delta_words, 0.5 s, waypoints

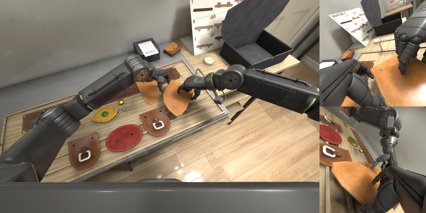R 110 484 359, -20 98 7, -89 -21 40, 33, tips 12 8 104, 13 71 105, 5 37 62, -8 34 55, -17 32 50. L 26 491 412, 28 95 -13, -44 1 -90, 29, tips 12 -10 104, 13 -68 106, 5 -37 62, -8 -34 56, -18 -33 50. Base. Head 0 58. Camera 552, 0 85 53, 100 0 0

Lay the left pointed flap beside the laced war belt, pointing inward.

R left 2 away 2 tipleft 1 close 15t500518497i500500500m500499500r500500500l500501500 L right 2 near 1 tipaway 0 close 1t507500500i501500499m500500500r500500499l500500500 B500500618
